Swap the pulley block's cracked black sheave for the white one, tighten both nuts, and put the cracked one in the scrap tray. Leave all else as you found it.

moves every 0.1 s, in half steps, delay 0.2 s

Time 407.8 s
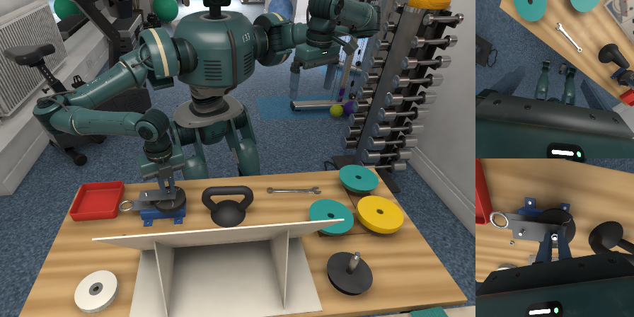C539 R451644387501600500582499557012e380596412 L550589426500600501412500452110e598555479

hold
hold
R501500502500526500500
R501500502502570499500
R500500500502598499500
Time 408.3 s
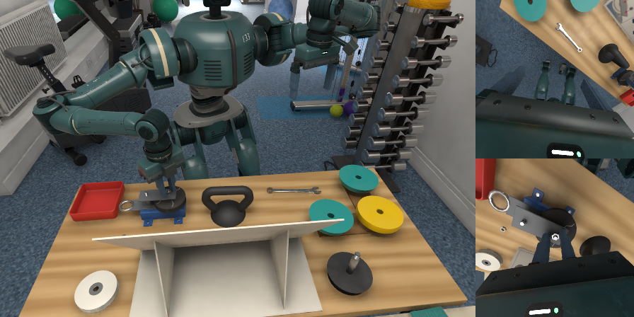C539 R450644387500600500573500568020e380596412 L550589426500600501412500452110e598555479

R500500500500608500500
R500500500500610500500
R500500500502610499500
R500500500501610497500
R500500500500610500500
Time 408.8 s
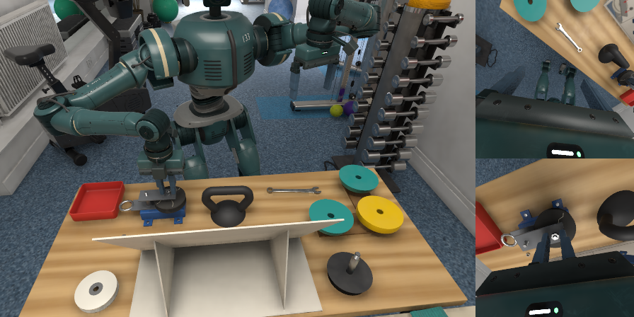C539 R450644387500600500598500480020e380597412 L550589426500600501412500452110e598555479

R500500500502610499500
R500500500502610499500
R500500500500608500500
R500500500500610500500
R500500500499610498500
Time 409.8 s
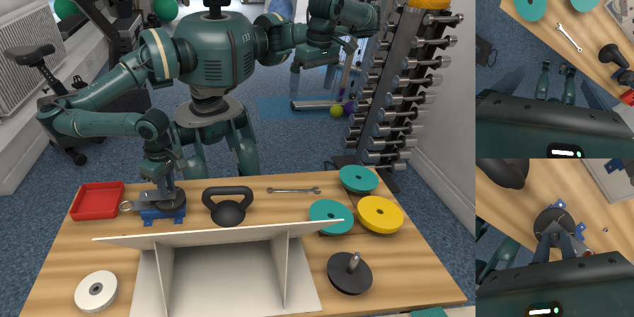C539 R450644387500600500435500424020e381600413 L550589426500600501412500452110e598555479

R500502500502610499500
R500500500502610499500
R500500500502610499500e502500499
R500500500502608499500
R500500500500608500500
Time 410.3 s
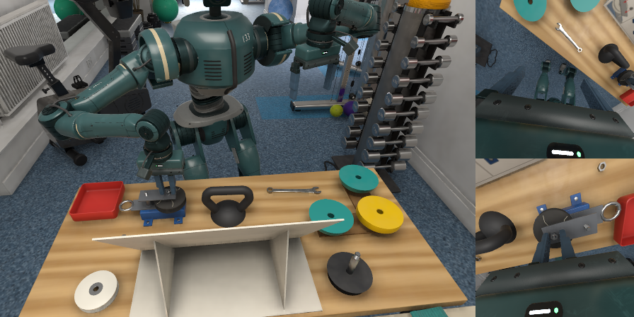C539 R450644387500600500402500519020e381601413 L550589426500600501412500452110e598555479

R500500500500610500500
R500500500502600499500
R500500500502580499500
R500500500500552500500
R500500500500522500500
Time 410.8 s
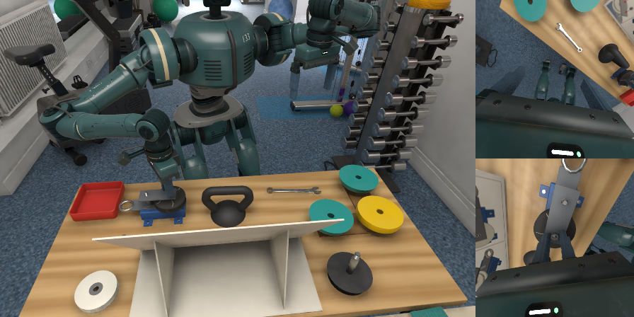C539 R450644387500600500460500592020e382603413 L550589426500600501412500452110e598555479

hold
hold
R500500500500500500480
hold
hold
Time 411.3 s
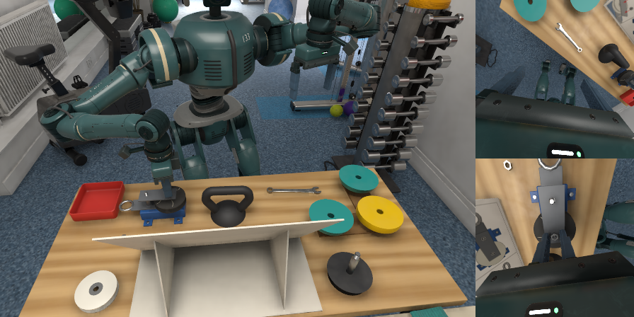C539 R450644387500600500476500597020e382603413 L550589426500600501412500452110e598555479

hold
R500500500500492500500
R500500500500452500500
R500500500498412501500
R500500500498394501500
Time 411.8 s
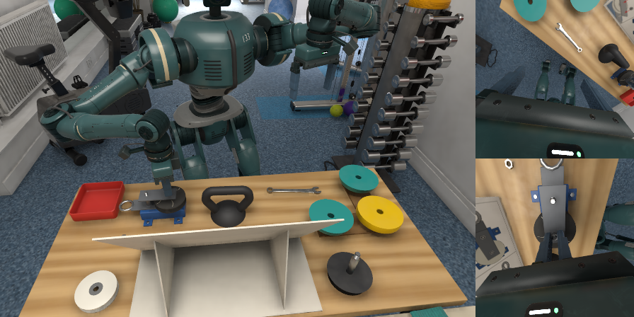C539 R450644387500600500461500592012e382603413 L550589426500600501412500452110e598555479

R500500500498392501500
R498500501500392500500
R498500501498390501500
R498500501498390501500
R498500501499390503500
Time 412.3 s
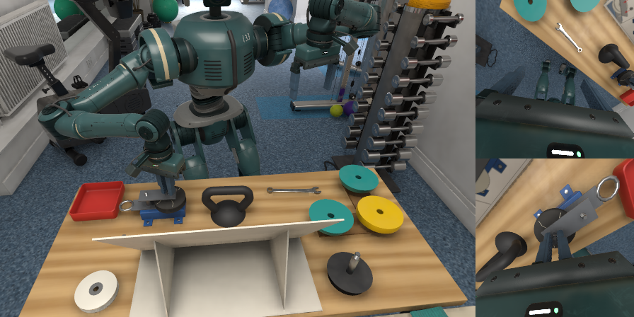C539 R451644387500600500401500515012e381601413 L550589426500600501412500452110e598555479

R498500501499390503500
R498500501499392503500
R498500501500390500500
R498500501500390500500
R498500501498390501500
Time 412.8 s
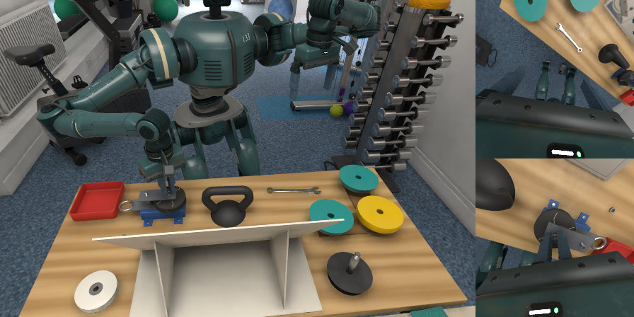C539 R451644387500600500437500422012e381599412 L550589426500600501412500452110e598555479

R498500501498390501500
R497500499499390503500
R497500499499390503500
R497500499498390501500
R497500499498390501500
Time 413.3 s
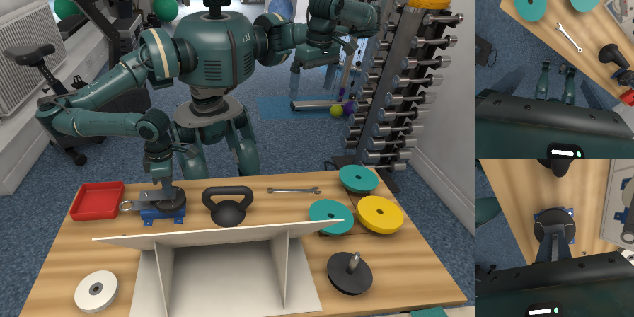C539 R451644387500600500536500407012e381598412 L550589426500600501412500452110e598555479

R497500499498392501500
R497500499498392501500
R497500499498390501500
R497500499498390501500
R499500498498392501500
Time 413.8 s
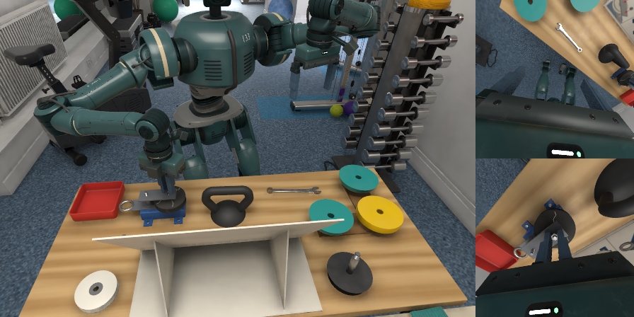C539 R451644387501600500599499485012e380597412 L550589426500600501412500452110e598555479

R499500498498396501500
R499500498498412501500
R499500498498434501515
R499500498498464501508
R500500500500488500500
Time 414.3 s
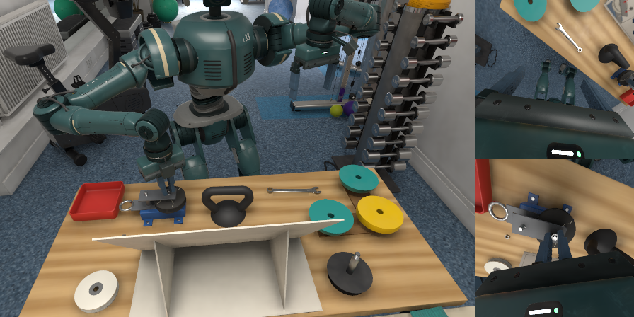C539 R450644387500600500575500566018e380596412 L550589426500600501412500452110e598555479

hold
R500500500500508500500
R500500500500546500500
R500500500500588500500
R500500500500606500500
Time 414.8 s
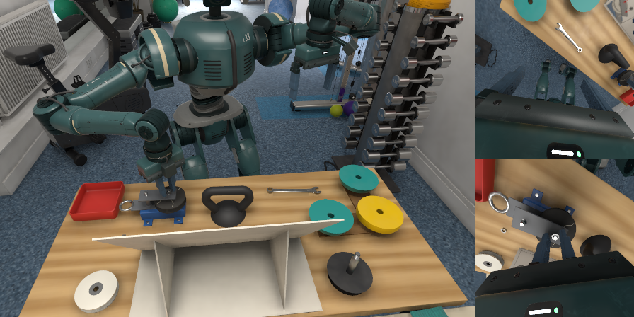C539 R450644387500600500581500558020e380596412 L550589426500600501412500452110e598555479

R500500500502608499500
R501500502502610499500
R500500500502610499500
R500500500500610500500
R500500500500610500500
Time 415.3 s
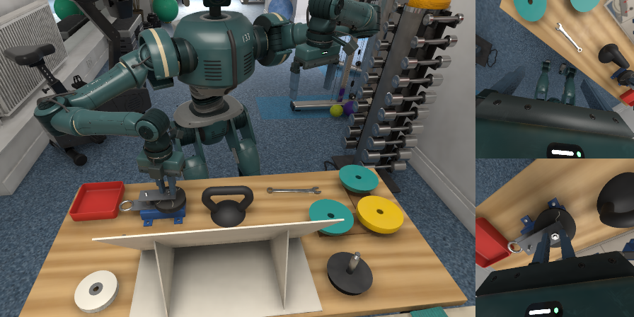C539 R450644387500600500596500470020e380597412 L550589426500600501412500452110e598555479

R500500500502612499500
R500500500501610497500
R500500500500610500500
R500500500500610500500
R502500499502610499500
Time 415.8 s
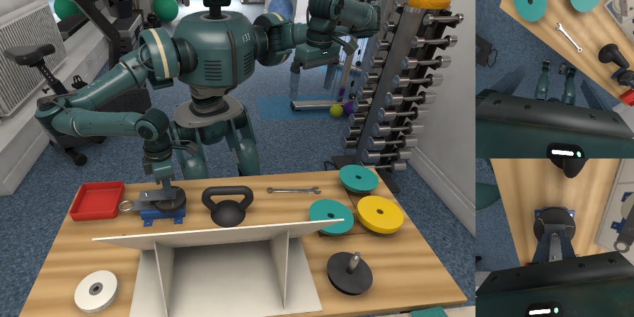C539 R450643387500600500512500401020e381599412 L550589426500600501412500452110e598555479

R500500500502610499500
R498500501500608500500
R500500500500610500500
R500500500500610500500
R500500500502610499500
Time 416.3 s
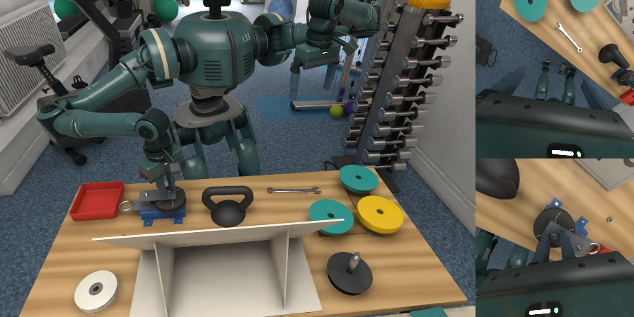C539 R450643387500600500427500431020e381600412 L550589426500600501412500452110e598555479

R500500500502610499500e502500499
R500500500500610500500
R500500500500608500500
R501500502502608499500
R500500500502610499500
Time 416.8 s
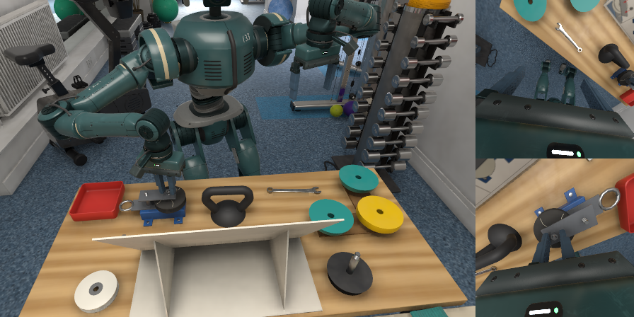C539 R450643387500600500408500538020e381601413 L550589426500600501412500452110e598555479

R500500500500606500500
R500500500500590500500
R500500500502568499500
R500500500502536499500
R500500500500510500500
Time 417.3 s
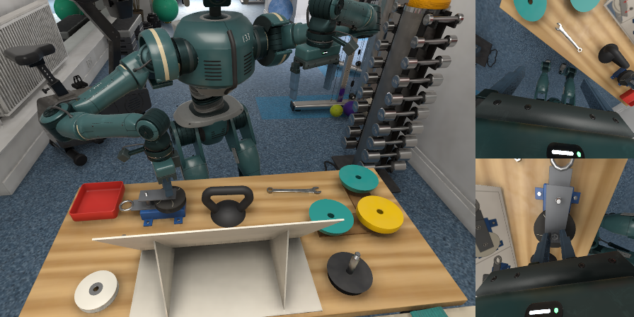C539 R450643387500600500471500596020e382603413 L550589426500600501412500452110e598555479

hold
R500500500500500500500
R500500500500500500480
hold
hold
hold
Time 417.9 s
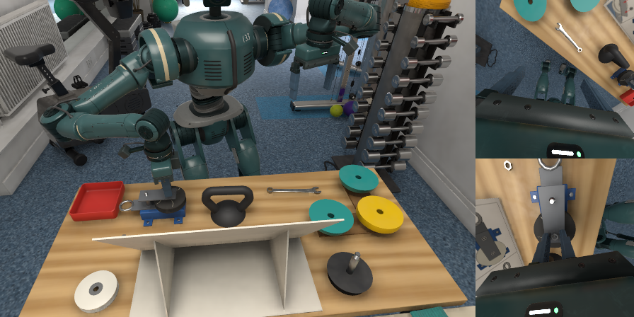C539 R450643387500600500476500597016e382603413 L550589426500600501412500452110e598555479

R500500500500492500500
R500500500500456500500
R500500500498416501500
R500500500498398501500
R500500500498394501500
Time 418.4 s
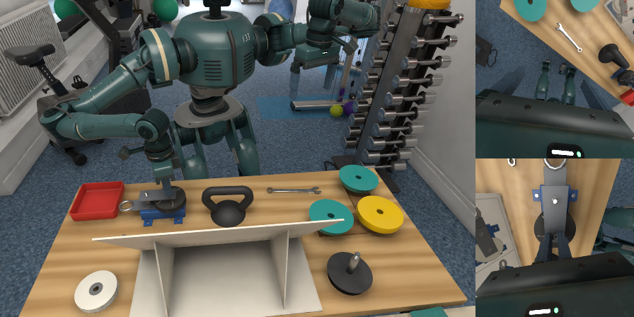C539 R450643387500600500454500589012e382602413 L550589426500600501412500452110e598555479

R501500502500394500500
R499500503500392500500
R499500503498394501500
R498500501498394501500
R498500501500394500500
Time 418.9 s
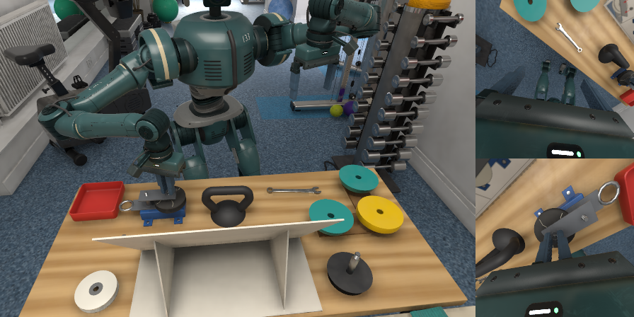C539 R451643386500600500400500508012e381600412 L550589426500600501412500452110e598555479

R498500501501394502500
R498500501499394503500
R498500501498394501500
R498500501498394501500
R498500501498394501500
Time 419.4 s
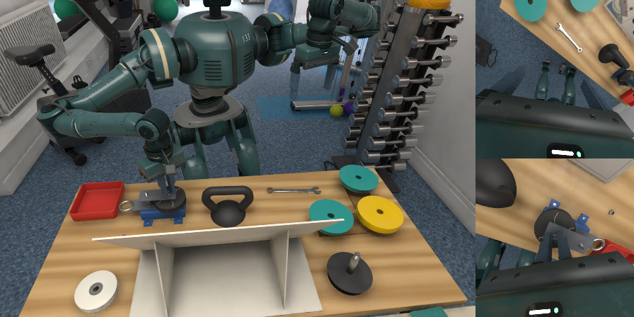C539 R451643387500600500440500420012e381599412 L550589426500600501412500452110e598555479

R498500501499392503500
R497500499499394503500
R497500499498394501500
R497500499498394501500
R497500499498394501500
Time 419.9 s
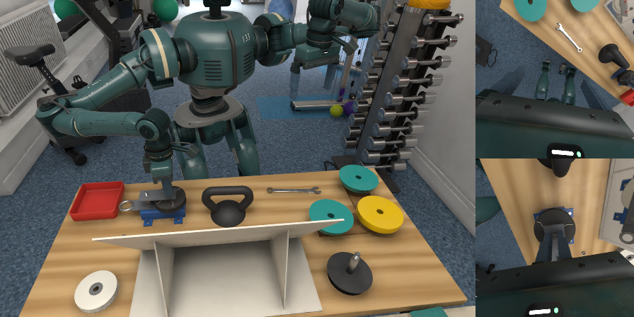C539 R451643387500600500537500407012e380598412 L550589426500600501412500452110e598555479

R497500499499394503500
R497500499499394503500
R497500499498394501500
R497500499498394501500
R499500498498394501500
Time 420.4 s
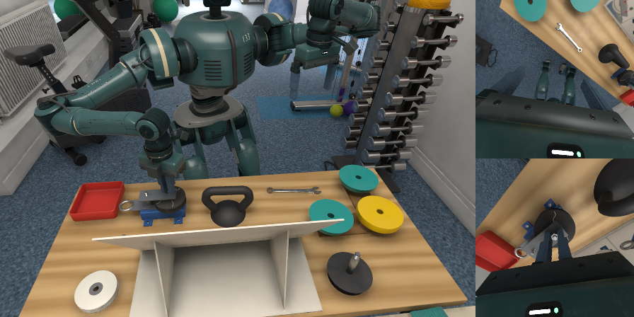C539 R451643387500600500598500482012e380597412 L550589426500600501412500452110e598555479

R499500498498396501500
R499500498498398501500
R500500500498414501500
R500498500500436500500
R500494500500464500500
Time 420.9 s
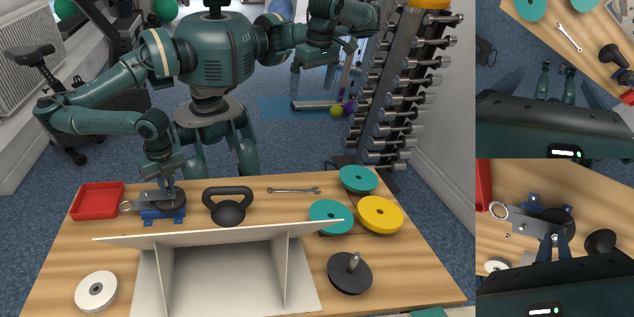C539 R450643387500600500570500571012e380596412 L550589426500600501412500452110e598555479

R500488500
R500484500
R500486500
R500492500
hold
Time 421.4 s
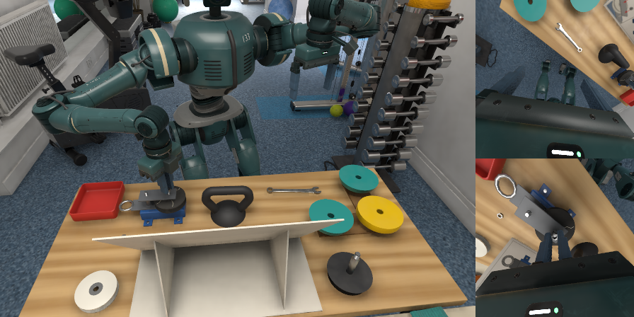C539 R450641387500600500553500585012e380595412 L550589426500600501412500452110e598555479

hold
R504494507
R508488518
R516490544
R524498567501500502500
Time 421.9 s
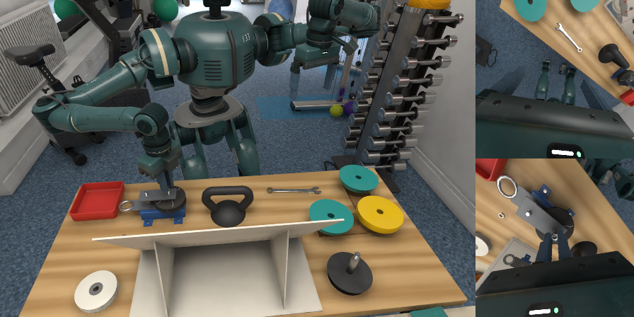C539 R451639388500600500553500585012e380595411 L550589426500600501412500452110e598555479

R531506583
R534516584
R523550556
R510582526
R502588508
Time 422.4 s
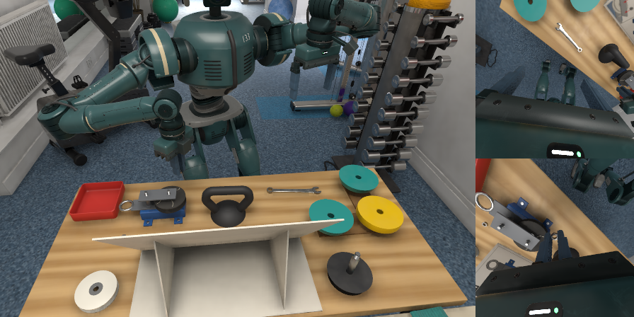C539 R458641407500600499553501585012e385601409 L550589426500600501412500452110e598555479

R499576503
R500554500
R500532500
R499520498
R500514500
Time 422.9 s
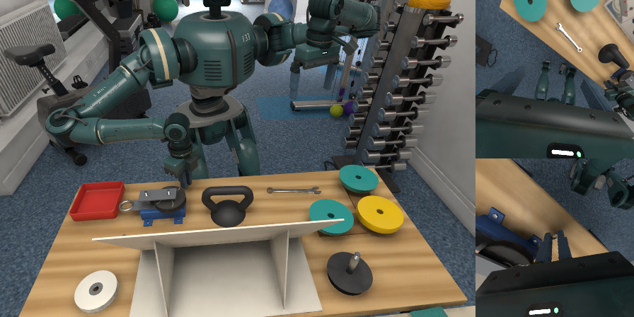C539 R459661409500600500553500585012e384607412 L550589426500600501412500452110e598555479

R500508500
hold
hold
R500504500500500500514
R500504500500500500512
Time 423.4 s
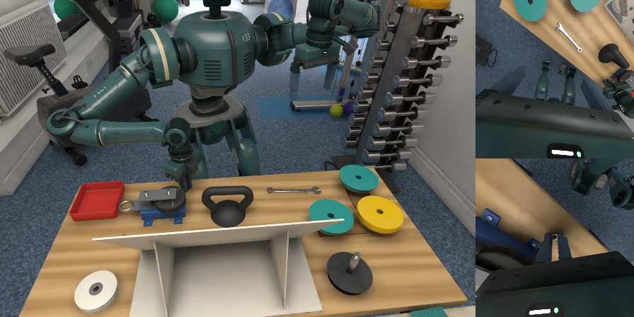C539 R459663408500600500553500585012e384607412 L550589426500600501412500452110e598555479

hold
hold
R503494501
R503480501
R500460500
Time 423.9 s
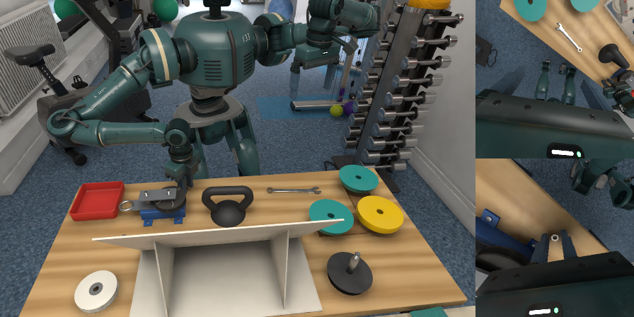C539 R459663409500600500553500585024e384607412 L550589426500600501412500452110e598555479

R497438499
R498422497500510500505
R492416491502530499500
R487426482502558499503
R480450472503588501500
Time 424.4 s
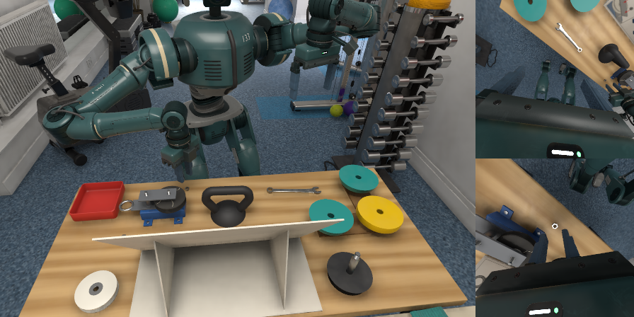C539 R458645408500600500561500579029e384601410 L550589426500600501412500452110e598555479

R477474467503606501506
R476488465500610500500
R476496465500610500506
R474498466500612500500
R476500465500612500505
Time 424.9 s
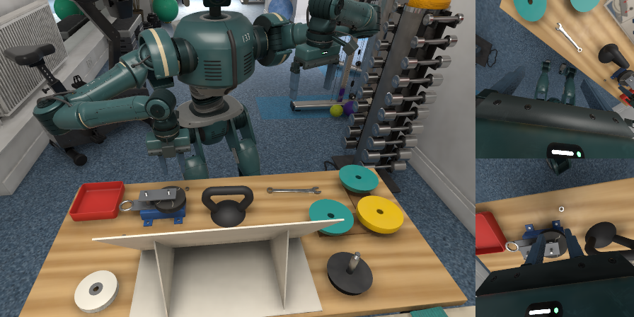C539 R452638399500600500600500496044e379595412 L550589426500600501412500452110e598555479

R475500464502612499500
R475500464502610499506
R476500465500610500500
R479500471500598500503
R483500478500574500500
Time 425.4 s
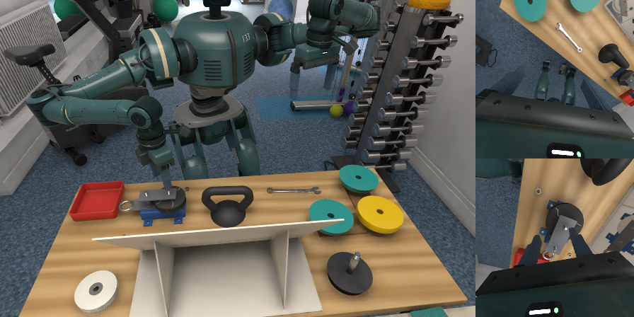C539 R445638389500600500544500410055e376591416 L550589426500600501412500452110e598555479

R489500485500546500500
R497500495500518500500
hold
R500500500
hold
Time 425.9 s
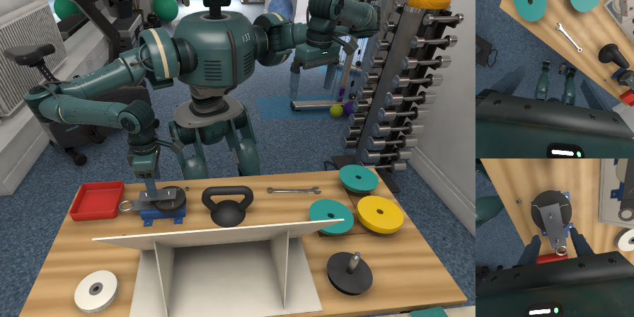C539 R443638386500600500508500400058e375590417 L550589426500600501412500452110e598555479

hold
R500512500498500501494
R500524500498500501490
R500528500
R500530500
R500526500
R500520500
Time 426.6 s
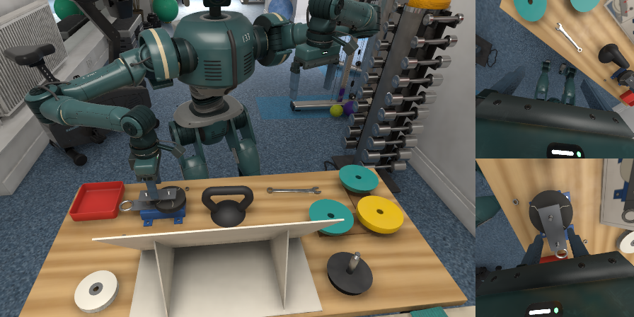C539 R443643386500600500508500400048e375591417 L550589426500600501412500452110e598555479

hold
hold
R500500500500500500460
R500500500500500500460
R500500500500500500460
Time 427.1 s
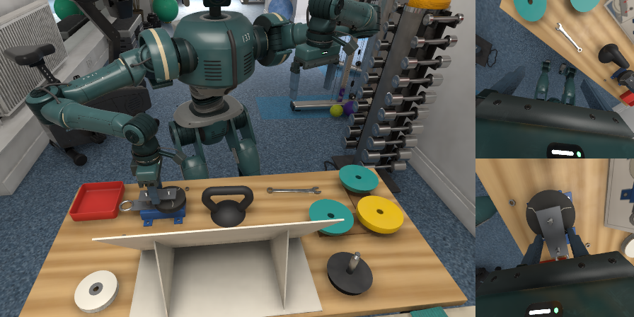C539 R443646386500600500508500400048e375592417 L550589426500600501412500452110e598555479

R500500500500500500490
R500500500500500500490
R500500500500500500490
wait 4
R500488500
R500474500
R494460497
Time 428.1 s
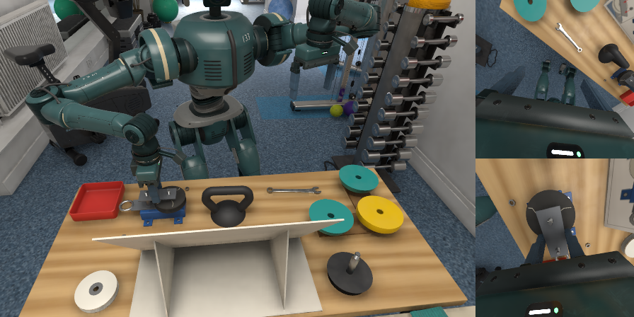C539 R443646386500600500508500400039e375591417 L550589426500600501412500452110e598555479

R481456490
R452472472
R423490454
R409498446
R409500446
